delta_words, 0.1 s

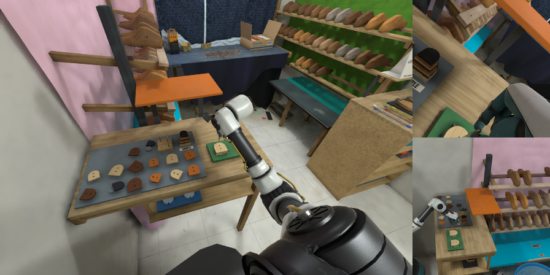R 59 492 542, 0 100 0, -30 0 96, 0, tips 15 38 125, 16 57 125, 6 43 72, -10 40 64, -22 39 58. Base. Head -31 44. Camera 624, 0 69 72, 100 0 0

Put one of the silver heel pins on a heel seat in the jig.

R right 11 down 10 near 1 cw 1t500503499i500498499m500500500r500500500l500500500 B500500500
